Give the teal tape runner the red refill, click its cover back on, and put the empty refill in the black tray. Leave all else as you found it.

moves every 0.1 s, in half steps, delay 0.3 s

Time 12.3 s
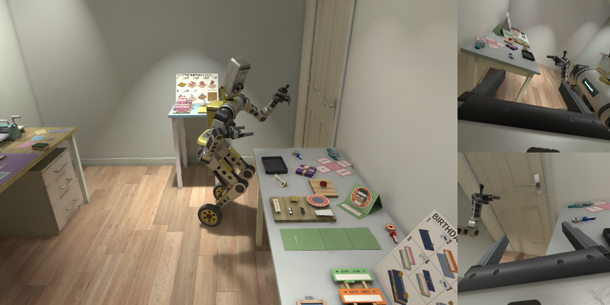C525 R530676723591507541541501409110e456731736 L597659829477512403404479520110e568710896

hold
R500496500 L500496500
R500486500e500486500 L500486500e500486500
R500472500e500470503 L500472500e499472501
R500460500e501460501 L500460500e500460500
R500452500e500456494 L500452500e503454500
R500448500e498454490 L500448500e506452500
R500452500e498456493 L500452500e504454501
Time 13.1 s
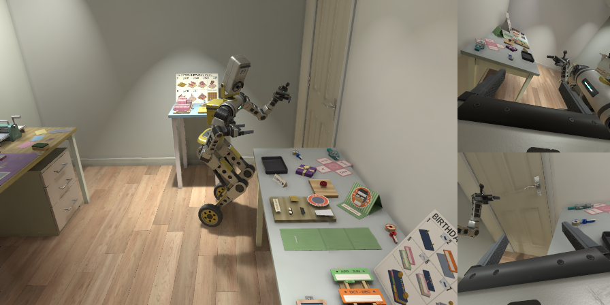C525 R530671723591507541541501409110e456727736 L597655829477512403404479520110e568707896

R500460500e501460501 L500460500e500460500
R500460500e501460501 L500460500e500460500
R500458500e500460500 L500460500e500460500
R500460500e499460501 L500460500e500460500
R500464500e500462506 L500462500e497462500
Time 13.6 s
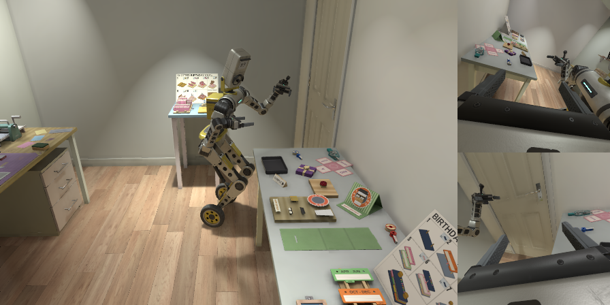C525 R530659723591507541541501409110e456715734 L597642829477512403404479520110e569694896

R500460500e500460503 L500460500e500460500
R500460500e500460500 L500460500e500460500
R500460500e500460500 L500462500e500462500
R500468500e501464508 L500468500e496466499
R500480500e502472515 L500480500e493474499
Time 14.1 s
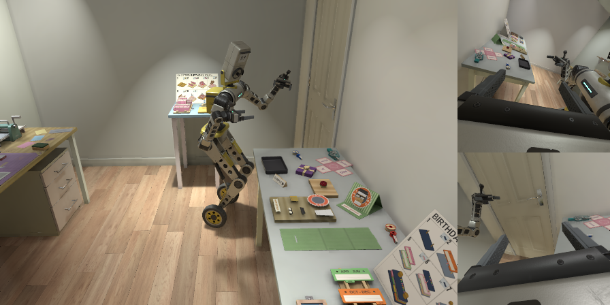C525 R529647723591507541541501409110e456704734 L597630829477512403404479520110e569683896

L500492500
hold
hold
hold
hold
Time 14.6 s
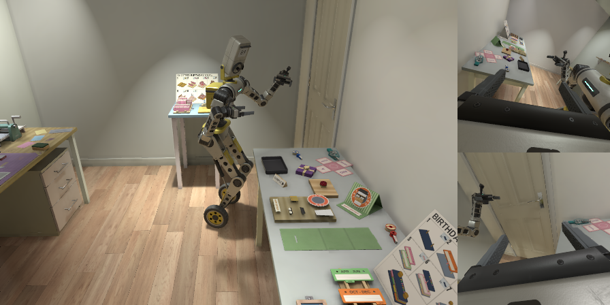C525 R529642723591507541541501409110e457696737 L597625829477512403404479520110e568675896

R506502500499498501466 L499506492503498500460
R514508499497494503500 L497514479506496500460
R525518498492490506500 L495528461511492499460
R537526498489486509500 L492542445517488499460
R549534496487482512500 L490552430523484499460
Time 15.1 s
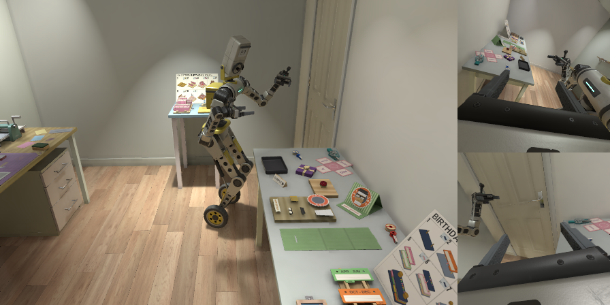C525 R530642723590508542543500410089e457696736 L597626827478513403404478518079e568675896

R558540495484478515500 L488558420525482498463
R563546495481474518500 L489562416527482497500e512500484
R568548493480474517500 L491562417527482497500e518498473
R568548493480474517500 L489562416527482497500e525496466
R566548492480472517500 L488562417527480497500e530496454
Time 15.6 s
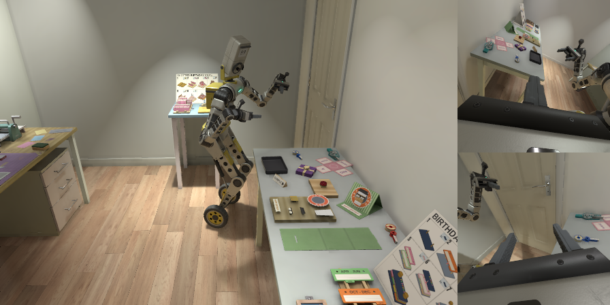C525 R543651722580523555558495419076e460692724 L594639809491532406403478501000e567676896

R566548492478472518500 L489562418528480498500e532498440
R566546492478474518500 L489562418528480498500e531498426
R566546489480474517500 L489562418528480498500
R564546488480474517500 L487562419528482498500
R562544488480476517500 L487560419527482497500
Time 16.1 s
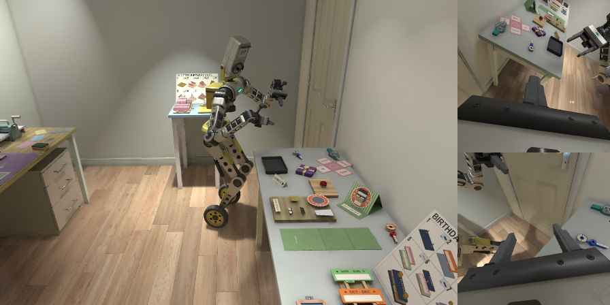C525 R561664721557547567578493438076e472681703 L591656787508555417404483479000e574676885

R556540491484478515500 L490558421527482497500
R546532493487482512500 L490554427527482497500
R537524495489486509500 L488550436521484497500
R525516496492490506500 L490536451515488498500
R518510497495494503500 L494524468511492499500
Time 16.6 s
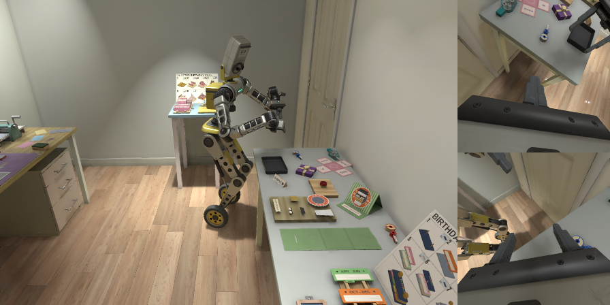C525 R578676718532566568591498459076e494670694 L588673764522574437409493460000e580675860

R511506499497496500500 L497514482507496501500
R506504500497498500500 L499510489503498500500
R504502498 L498504493
L498502496
hold
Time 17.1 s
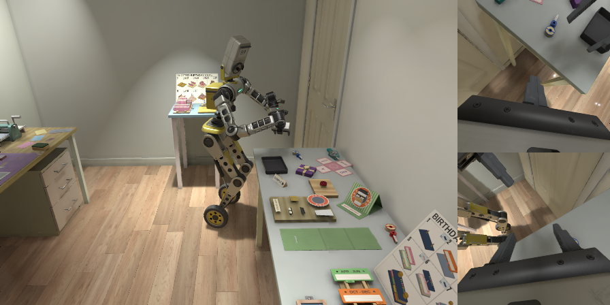C525 R583680717524571567594500467076e505668695 L586681754528581448413499451000e579673845

hold
hold
B504500504
B515500516
L503502500501500501500 B530501532
R506504502 L507504501 B544502546
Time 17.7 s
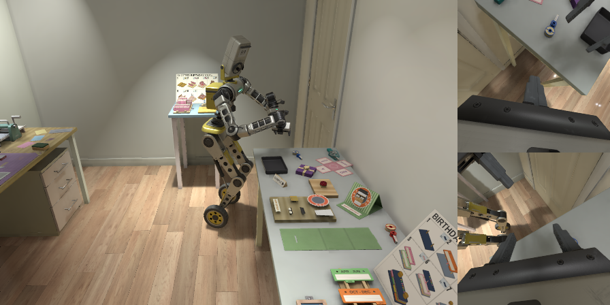C525 R584680717524571566594500467076e505668695 L586681753529581448413500451000e578673844

R506502502500498503500 B552503555
L501500501 B554503557
B550502553
B540501543
B526501528
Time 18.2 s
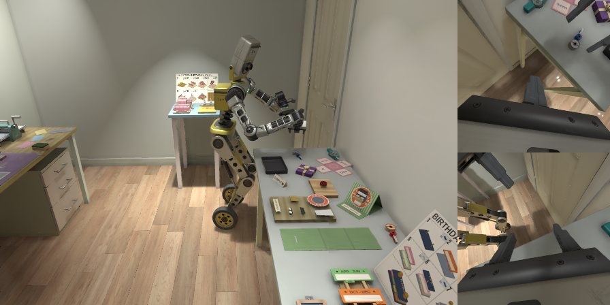C525 R613680726514571569598500480076e538668694 L610681762535581453420500440000e591672851

R496498499 B511501511
R494498498 L496498499 B507500492
L497498497 B515499474
R501502496501502499500 B528499458
L504502498 B538498445
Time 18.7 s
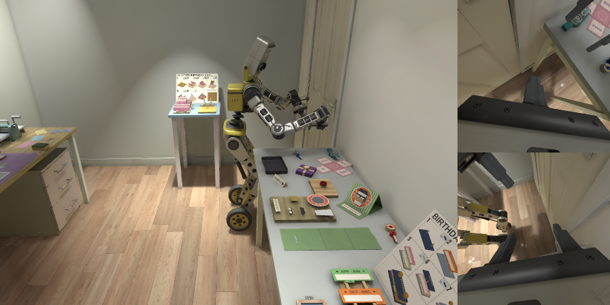C525 R642680739504571570600501494076e573668697 L635682775541581458429499430000e603672860

L500500497 B544498437
R500500497 B546497435
B544498438
B538498446
B528499458
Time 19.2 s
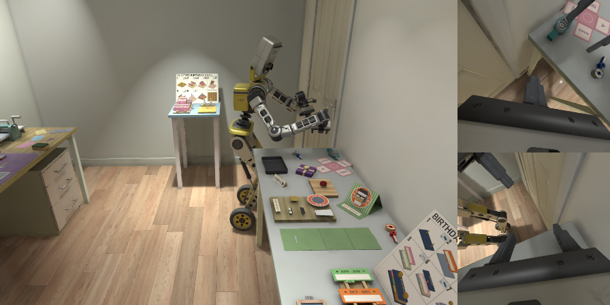C525 R644680718517571568597500476076e568668689 L643681755533581452418500443000e626672844

B517499475
R499498504 L500498503
R502498504
hold
R500500500
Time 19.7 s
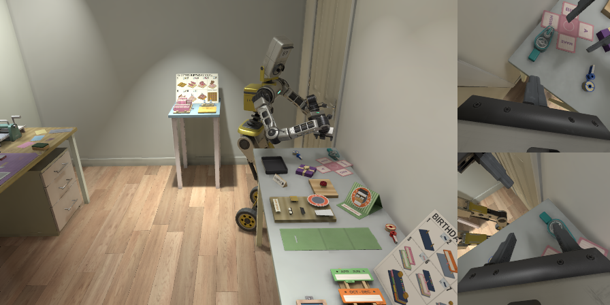C525 R644680695529571564591500459076e564668680 L650681731524581447409500458000e649672822

hold
hold
R504504498497498500500 L502504494
R511508496496494502500 L508508485
R522514496492488503500 L515514471
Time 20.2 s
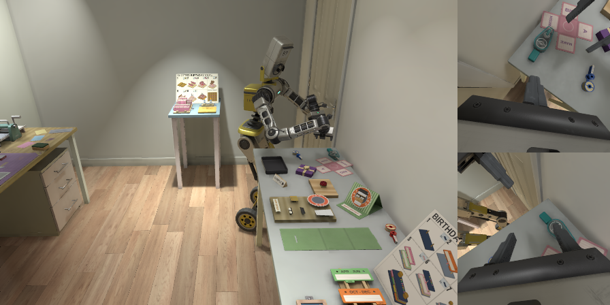C525 R644680696529571564591500459076e564668680 L650681732524581447409500458000e649672823

R534522492487484502500e546478503 L520520459
R542528489483480504500e557468502 L526526446
R547532486482478505500 L530528439
R544532486482478505500 L529526446
R536526489483482504500 L523520456
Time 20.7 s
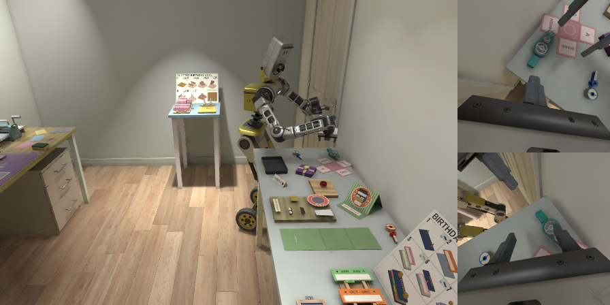C525 R650684694521576561595499469076e571665681 L653685724524581447409500458000e648671819

R525518493487486502500 L515516468499500499500
R518512495493492502500 L511510478
R513508498496496502500 L506506487
R507504498497496500500 L504502493e504490498
R504502498 L503502497e510486501
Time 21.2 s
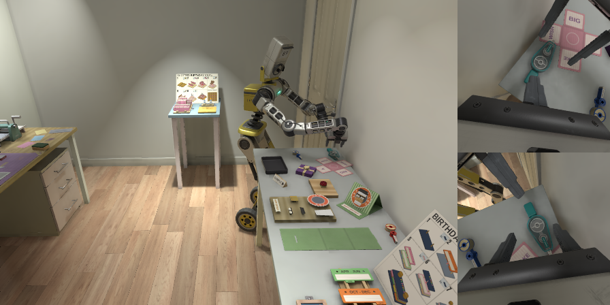C525 R660691691507585553599500486076e588658685 L659691712524581447409500458000e646669810

L503502497e509488502
L501502499
hold
R500500500
hold
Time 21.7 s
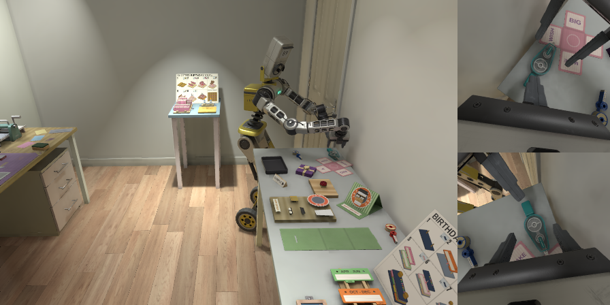C525 R661692691506586552599500488076e591656686 L660692710524581446409500458000e647666809

R500502500
R500510506 L501508496
R501522511 L504518493
R504538520499500499500 L505532488
R504552525 L508542485
R503550527 L505538488500502500500
R503536521 L501528493
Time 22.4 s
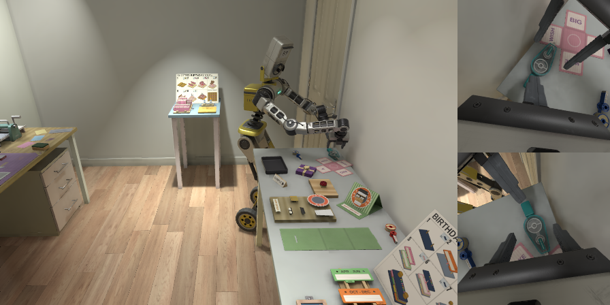C525 R661694692506585552599500488076e590658687 L661694709524581446409500458000e646666809

R501522514 L500520497
R501514508 L500512500
R500508503 L501506501
R500504503 L501504501
R500502500
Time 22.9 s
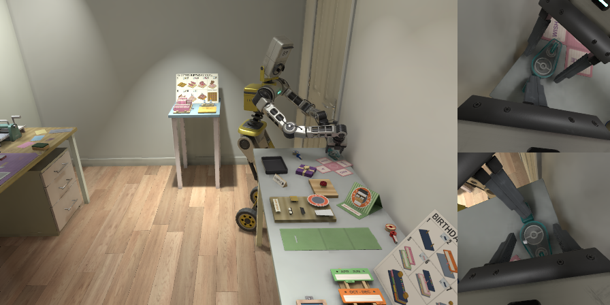C525 R662705698507586551599500488076e589663689 L662702707524581446409500459000e644668808

hold
hold
R500500500500500500474
hold
hold
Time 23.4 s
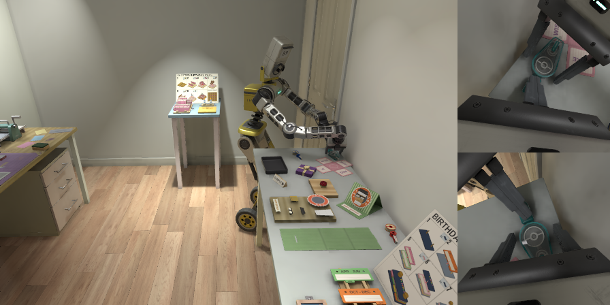C525 R662706699507586551599499488076e589664689 L662703707524581446409500459000e644669808

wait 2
R500500500499500501494
hold
R500500500500500500500
hold
L500502500
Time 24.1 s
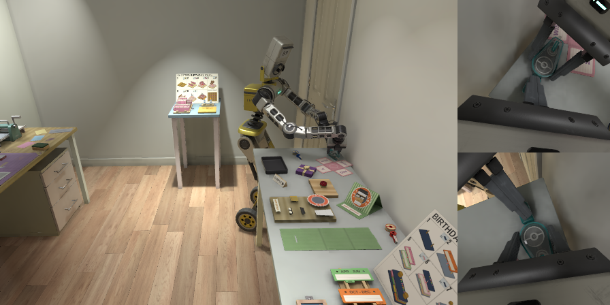C525 R662706699506586551599500488055e589664689 L662703707524581446409500459000e644669808

L500510500
L500520500
R500496500 L499520501
R500490500 L499524501e501500501
R501486501
R500488500
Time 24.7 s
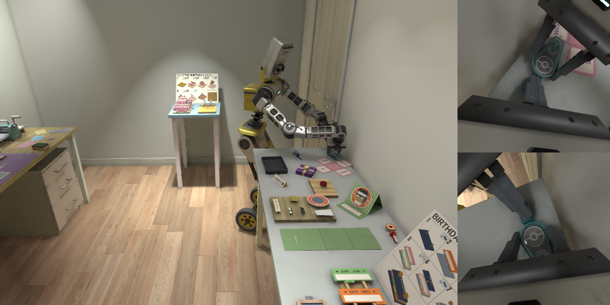C525 R662706698507586551599500488055e589664689 L662704707524580446409500459000e644669808

R501490499
R501490499
hold
hold
hold
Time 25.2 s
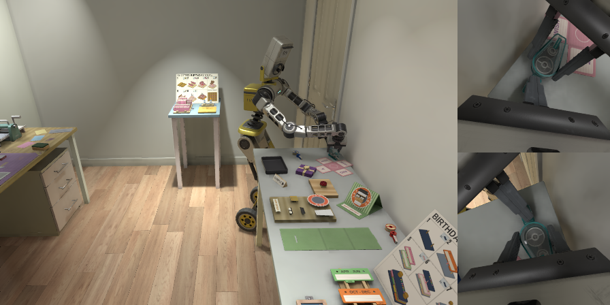C525 R662703699507586551599500488055e589663689 L662704707525580445409500459000e645669809

hold
hold
R503502497
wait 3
R501492499 L499514501
R500476497 L500502500504500501540
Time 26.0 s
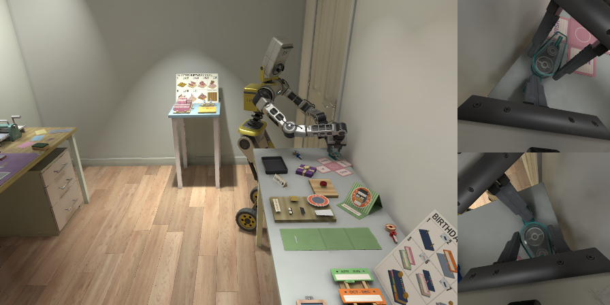C525 R662703699506586551599500488055e589662689 L662704707525580445409500459000e645669809

R498452493 L500478494501500501540
R496430489 L499458486497502500540
R490414475e499454477 L501460466490506496520
R484408461e492436469 L503480452485510492500e497482479
R482412454e489428467 L502494456487508494500e498484485
R483422459e491430474 L501500469490506496500e499488489
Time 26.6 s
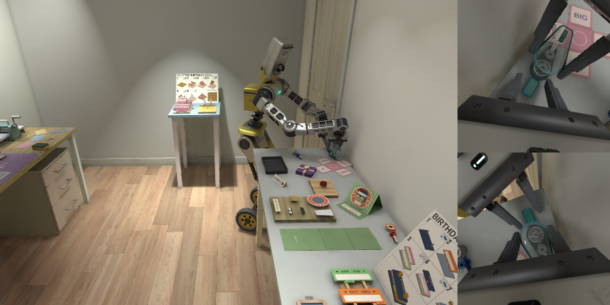C525 R662693697507586551599500488055e589659687 L662700705524580445408500460047e645666807

R485440468e493448483 L502500480494504498500
R490458478e497466492 L499500489496502499500
R495474485e500480497 L500500494
R498484493e500484497 L501502499
R500494497
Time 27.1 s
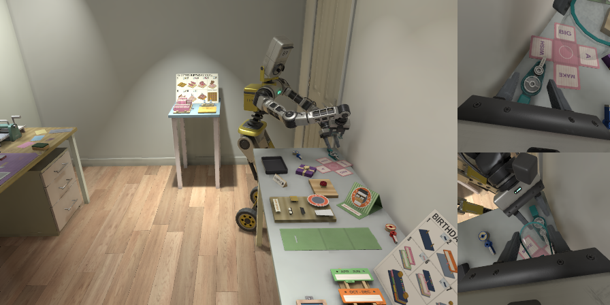C525 R658671687506586551599500488055e587642679 L662697696524573436406500466057e644662803

R500498497
hold
hold
hold
hold
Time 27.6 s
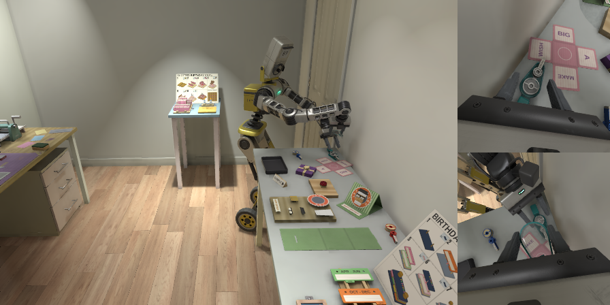C525 R657667685506586551599500488055e587638679 L662697695524572435406500466057e644663803

R499498501
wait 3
L501510499500502500500
L501520499499502499500
L501530499
L500532500
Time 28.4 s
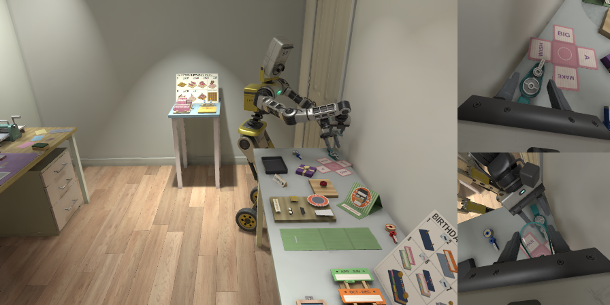C525 R657666685506586551599500488055e587638679 L662697695524572435406500466057e644663803

L499524499
L500516500
hold
L500504500
L500502500500500500478
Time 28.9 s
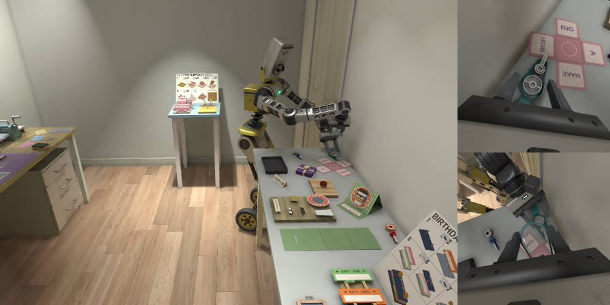C525 R657666685506586551599500488055e587638679 L663704695523572434406500467057e643665803

hold
hold
L500500500500500500497
hold
hold
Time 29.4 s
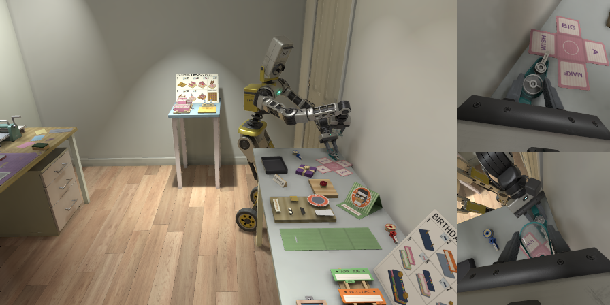C525 R657666685506586551599500488055e587638679 L663705695523572434406500467037e642666803

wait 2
L500498500
L500492500
L500482500
L500472500
L500466500
L500454500
L500446500
L500454500
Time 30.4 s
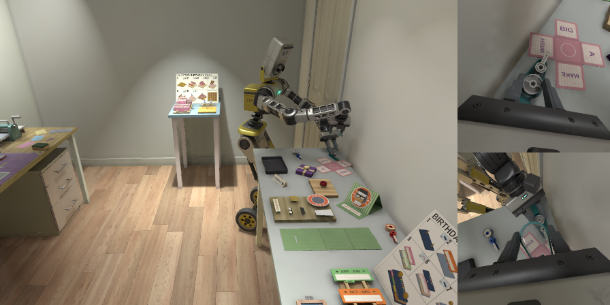C525 R657666685506586551599500488055e587638679 L663702695523572434406500467037e643664803

L500466500
L500478500
L500486500
L500494500
L500496500
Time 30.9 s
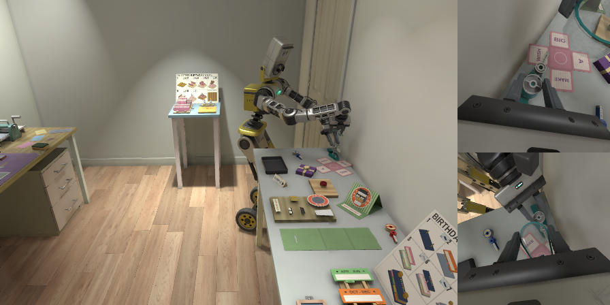C525 R657666685506586551599500488055e587638679 L663690695523572434406500467037e646660802

hold
hold
hold
B497500501
B491500502
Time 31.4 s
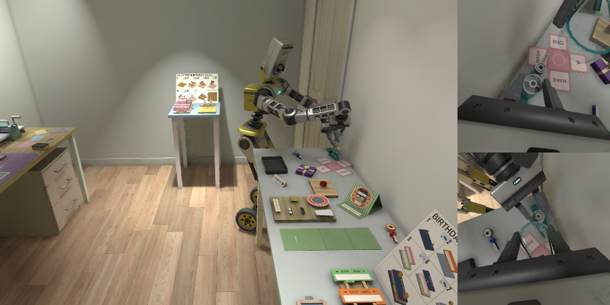C525 R657666685506586551599500488055e587638679 L662688695523572434406500467037e646659802

B483500504
B474500507
B465500509
B458499510
B451499512
B445499514
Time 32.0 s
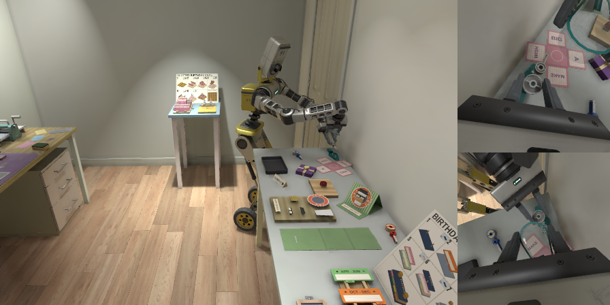C525 R652667688506586551599500489055e582638682 L658688699524572435406500466037e640659806

B440499515
B436499516
B433499517
B432499517
B431499517
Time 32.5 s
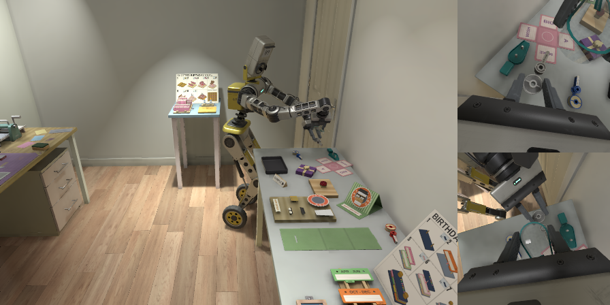C525 R631666703503586551600500494055e562638693 L636688714527572436408500461037e613659820

B432499517
B434499517
B438499516
B442499515
B447499513
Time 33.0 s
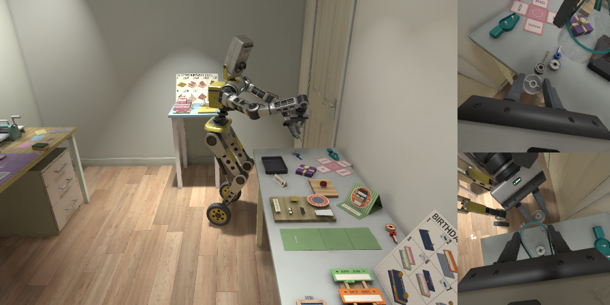C525 R602666721500586551600500501055e533638707 L606688732532572438411500455037e577659837

B454500512
B461500510
B469500508
B477500506
B486500504
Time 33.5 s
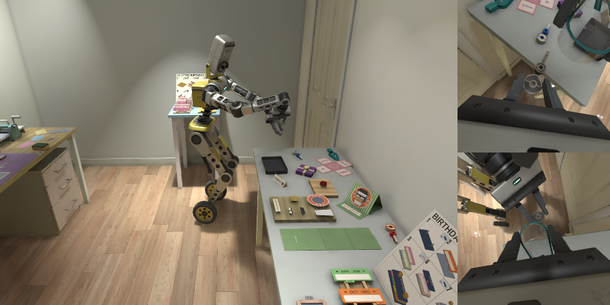C525 R575666736497586551600500506055e507638718 L579687747535571440413500450037e542659850

B494500501
B499500496
B501500490
B501500484
B501500477
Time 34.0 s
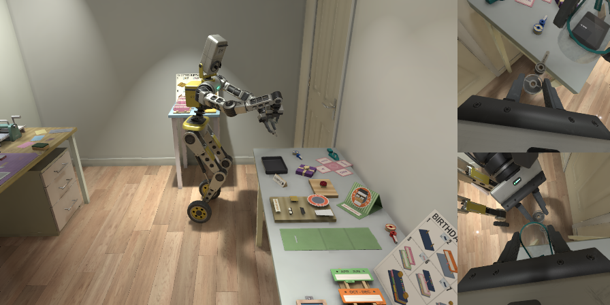C525 R568666740496586551600500508055e501638720 L572688751536572440414500449037e535659853

L499500499 B501500470
R499500499 B501500464
B502500458
B502500453
B503500447
